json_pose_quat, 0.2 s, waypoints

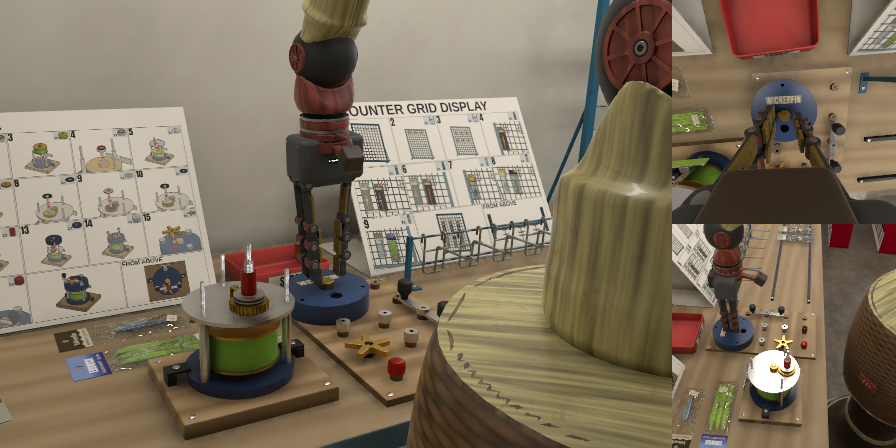R 420 -337 78, 0 -7 -100, -65 -75 5, 29. Camera 84 472 385, 36 -89 -28, -93 -38 2
{"arm": {"position": [0.420, -0.337, 0.078], "rotation": [0.033, 0.937, -0.349, 0.011], "gripper": 0.029}}

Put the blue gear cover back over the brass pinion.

{"arm": {"position": [0.420, -0.338, 0.065], "rotation": [0.033, 0.935, -0.352, 0.011]}}
